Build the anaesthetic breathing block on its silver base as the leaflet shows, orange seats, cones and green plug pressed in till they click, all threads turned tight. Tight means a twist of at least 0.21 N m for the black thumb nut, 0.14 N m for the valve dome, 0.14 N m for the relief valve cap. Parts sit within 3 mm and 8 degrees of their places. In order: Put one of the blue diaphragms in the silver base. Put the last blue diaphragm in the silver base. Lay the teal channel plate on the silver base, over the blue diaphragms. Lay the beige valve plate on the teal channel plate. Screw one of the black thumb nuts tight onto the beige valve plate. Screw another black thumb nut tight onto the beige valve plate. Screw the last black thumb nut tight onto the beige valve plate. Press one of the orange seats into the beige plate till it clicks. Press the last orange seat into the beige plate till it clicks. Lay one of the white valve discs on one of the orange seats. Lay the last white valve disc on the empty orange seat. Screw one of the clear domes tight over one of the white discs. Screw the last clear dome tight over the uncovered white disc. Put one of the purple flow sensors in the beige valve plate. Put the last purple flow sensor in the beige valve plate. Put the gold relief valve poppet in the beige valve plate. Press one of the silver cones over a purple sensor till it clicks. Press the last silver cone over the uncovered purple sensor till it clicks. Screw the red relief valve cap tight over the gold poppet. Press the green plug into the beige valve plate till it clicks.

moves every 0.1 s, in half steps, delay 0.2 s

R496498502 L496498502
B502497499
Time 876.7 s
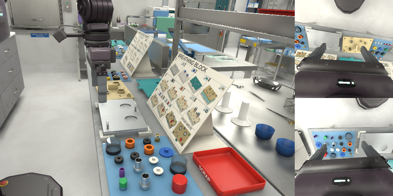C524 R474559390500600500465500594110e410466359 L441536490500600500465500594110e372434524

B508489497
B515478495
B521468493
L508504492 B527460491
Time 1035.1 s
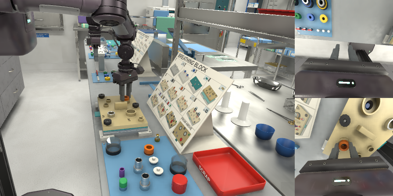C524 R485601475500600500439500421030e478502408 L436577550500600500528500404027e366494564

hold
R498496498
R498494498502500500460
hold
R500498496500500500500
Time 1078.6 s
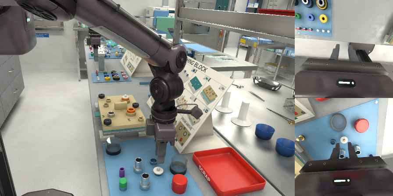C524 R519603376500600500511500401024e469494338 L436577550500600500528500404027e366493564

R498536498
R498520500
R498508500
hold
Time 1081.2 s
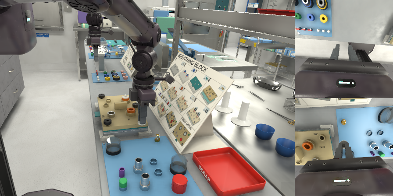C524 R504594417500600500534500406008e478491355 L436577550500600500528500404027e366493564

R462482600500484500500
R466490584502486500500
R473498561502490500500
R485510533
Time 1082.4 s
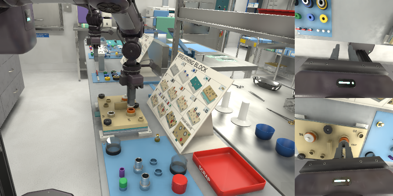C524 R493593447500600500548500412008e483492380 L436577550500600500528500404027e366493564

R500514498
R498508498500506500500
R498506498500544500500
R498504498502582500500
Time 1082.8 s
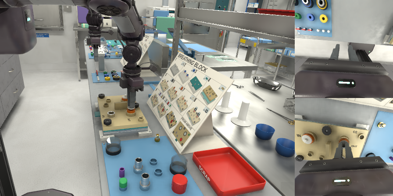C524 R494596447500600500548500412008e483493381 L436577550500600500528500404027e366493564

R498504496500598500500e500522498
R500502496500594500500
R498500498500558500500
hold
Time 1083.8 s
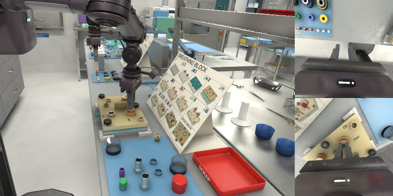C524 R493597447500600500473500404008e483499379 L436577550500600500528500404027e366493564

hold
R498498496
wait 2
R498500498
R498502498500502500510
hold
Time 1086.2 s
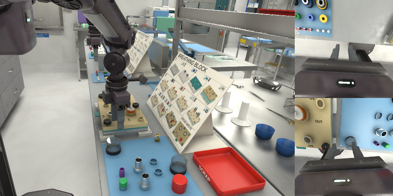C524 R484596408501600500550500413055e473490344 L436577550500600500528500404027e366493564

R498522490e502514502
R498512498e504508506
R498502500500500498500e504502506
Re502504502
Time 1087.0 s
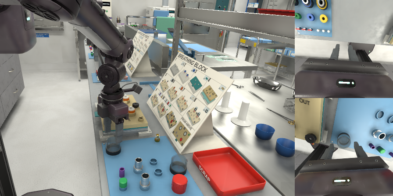C524 R482602401500600500562500422062e469494338 L436577550500600500528500404027e366492564

R498538498
R498532500
R498518498
hold
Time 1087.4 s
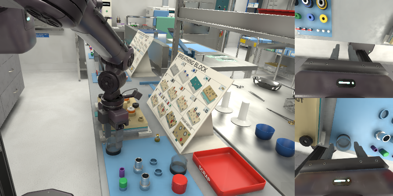C524 R482607400500600500562500422062e470497340 L436577550500600500528500404027e366492564

hold
R498498498500500500460
R500500498500500500460
R500500498500500500460
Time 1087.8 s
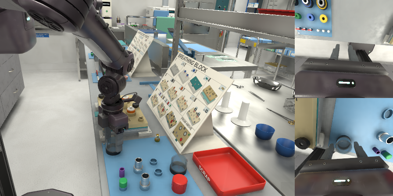C524 R482610401500600500562500422062e471498341 L436577550500600500528500404027e366492564

R498498498500500500460
R498498498500500500460
R498498500500500500490
R498500500500500500490
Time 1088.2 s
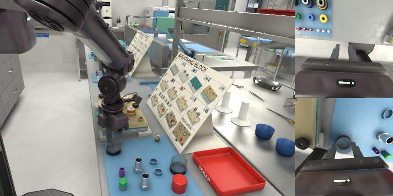C524 R482610400500600500562500422047e471498341 L436577550500600500528500404027e366492564

R498500498500500500490
hold
hold
hold
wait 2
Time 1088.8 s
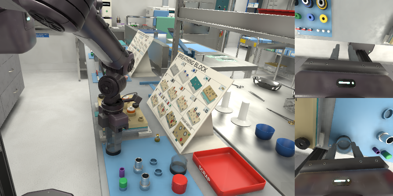C524 R482610400500600500562500422047e471498341 L436577550500600500528500404027e366492564

R498484498
R498466500
R498438500e487490479
R500414502500498500500e483478477 Le504500500
R499410520500490500500e500466502
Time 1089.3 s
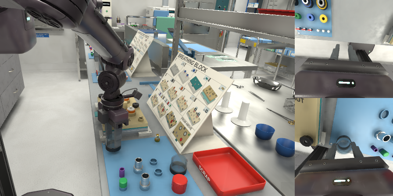C524 R482605401500600500562500422047e470496340 L436577550500600500528500404027e366492564

R500420546500482500500e522456537
R501450576498472500500
R504480600498462502500
R503496610500458502500
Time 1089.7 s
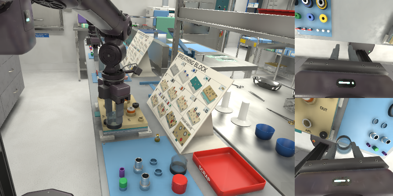C524 R483587408501600500570500428047e470490339 L436577549500600500528500404027e366493564

R503494612502458500500
R501492608502458498500e527490611
R501494606502458500500
R501494606502460500500
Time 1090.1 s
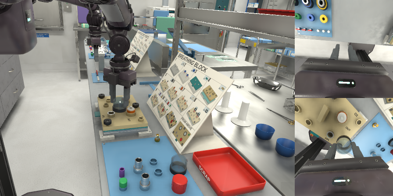C524 R484585433500600500589500454047e480487362 L436577550500600500528500404027e366493564

R503494606502460500500
R505494608502458500500
R503494602500460498500
R502498584500468498500
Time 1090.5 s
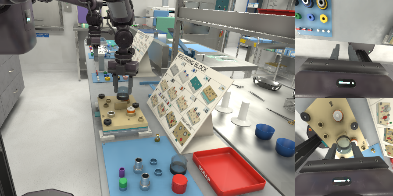C524 R485584457499600500599501485047e482486386 L436577550500600500528500404027e366493564

R501504562502476500500
R499514530502486500500
R500516504
R500510496
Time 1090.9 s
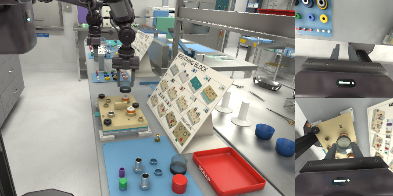C524 R485585475499600500600501507047e479487406 L436577550500600500528500404027e366493564

hold
hold
hold
R498502498500488500500
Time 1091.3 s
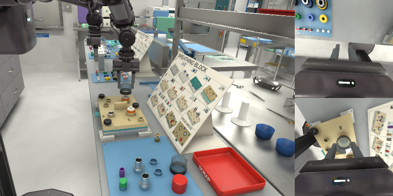C524 R485587475500600500600500508047e478488407 L436577550500600500528500404027e366493564

R498506496500476500500
R498514496500468500500
R498522498500466500500
R498528498500478500500
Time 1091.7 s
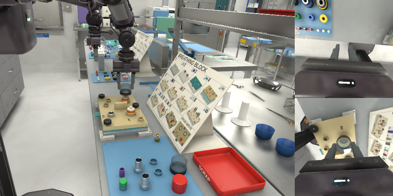C524 R485589475500600500598500520047e478488408 L436577550500600500528500404027e366493564

R498528498
R498520496
R498508498502494498500
R498502498502462500500
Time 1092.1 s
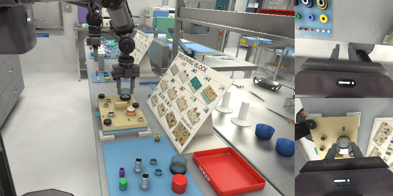C524 R485595475500600499594501533047e477490410 L436577550500600500528500404027e366493564

R498502496500428500500
R500502496500412500500
R500500496500410500500e487470521
R498500496500410500500
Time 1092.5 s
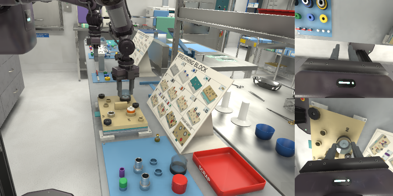C524 R485596475500600500575500566047e477488411 L436577550500600500528500404027e366493564

R498500496500416500500
R498500496500450500500
R498498496500484500500
hold
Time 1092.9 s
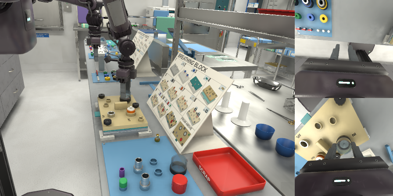C524 R485596475500600500521500598047e474482414 L436577550500600500528500404027e366493564

hold
R498504498
R498510498500508500500
R500508498500548500500
R498504498500590502500
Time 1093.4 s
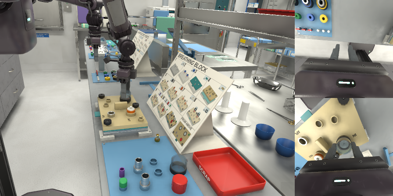C524 R485597475500600500518500598047e474482415 L436577550500600500528500404027e366493564

R498502498500608500500
R498502498500612500500
R498502498500612500500
R498502498500610500500
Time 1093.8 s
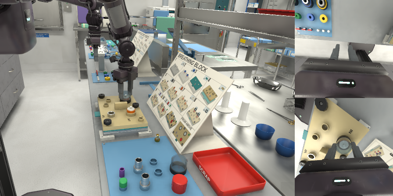C524 R485598475500600500568500573047e476487412 L436577550500600500528500404027e366493564

R498502498500610500500
R498502498500612500500
R498502498500614500500
R498502498500612500500
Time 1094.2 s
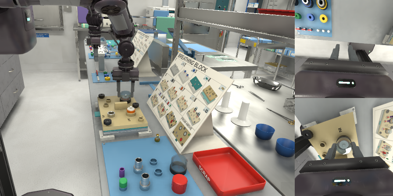C524 R485598475500600500600500498047e478495409 L436577550500600500528500404027e366493564

R498502498500612500500e498516500
R500502498500612500500e498502508
R500502498500612500500e498506506
R500502498500612500500e498504506
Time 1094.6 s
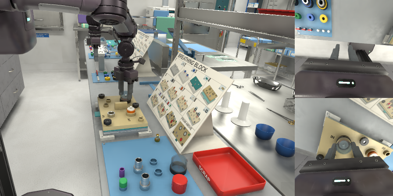C524 R485598475500600500564500423047e478501407 L436577550500600500528500404027e366493564

R500502498500612500500e498500508
R500502498500610500500e498506508
R500502498500610500500e498504508
R500502498500612500500e498502508
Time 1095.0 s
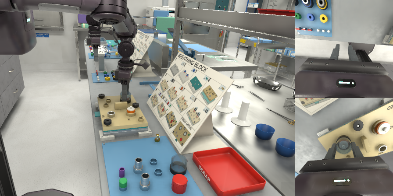C524 R485598475500600500483500401047e478501407 L436577550500600500528500404027e366493564

R500502498500610500500e498502508
R500502498500610500500e498500508
R500502498500610500500e498506508
R500500498500612500500e498506506
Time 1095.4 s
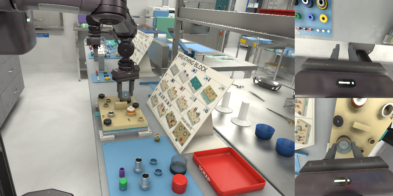C524 R485598475500600500415500447047e478501407 L436577550500600500528500404027e366493564

R498500498500612500500e498500510
R498500498500610500500e498504506
R498500498500608500500e498504506
R498500498500602500510
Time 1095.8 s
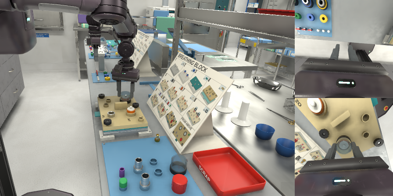C524 R485598475500600500405500530047e478501407 L436577550500600500528500404027e366493564

R498500498500562500508
R498500498500522500500
hold
hold
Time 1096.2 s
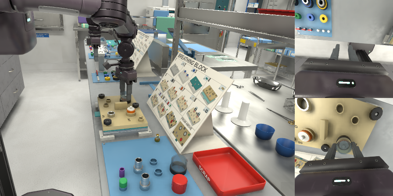C524 R485598475500600500445500584047e479503406 L436577550500600500528500404027e366493564

hold
R500498496500492500500
R500498496500452500500e499482514
R498498496500410500500
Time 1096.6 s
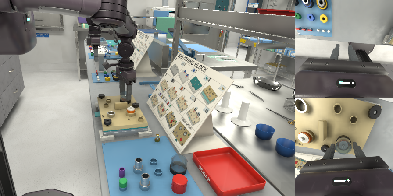C524 R485598476500600500447500585055e479503406 L436577550500600500528500404027e366493564

R498498498500394500500
R498498498500392500500e495470518
R498498496500392500500
R498498496500390500500e491464520
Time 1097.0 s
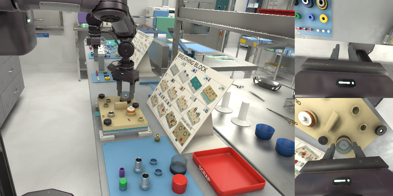C524 R485598475500600500409500542055e478499408 L436577550500600500528500404027e366494564

R498500498500390500500
R500498498500390500500
R498498496500392500500
R498498496502392500500e491482514
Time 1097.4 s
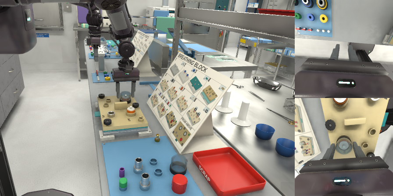C524 R485598475500600500408500460055e477491412 L436577550500600500528500404027e366493564

R498498498502390500500e496496506
R498498498500392500500e498502504
R500498498500392500500e498506506
R500500498500390500500e498500504
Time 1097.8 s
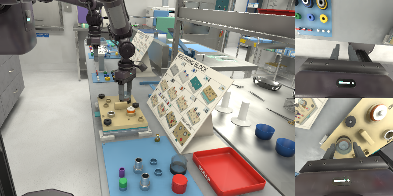C524 R485599475500600500469500405055e475486413 L436577550500600500528500404027e366493564

R500498496500390500500e498500504
R498498496500392500500e500506502
R498498498502392500500e500508502
R498500498502390500500e498500504
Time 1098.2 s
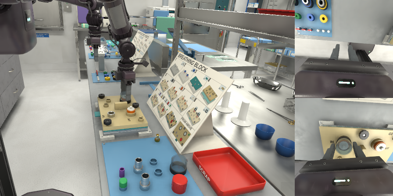C524 R485598475500600500550500414055e475486414 L436577550500600500528500404027e366493564

R498498496500390500500e496496506
R498498498500392500500e498502504
R498498498500392500500e500506502
R500498496500400500488e500508502
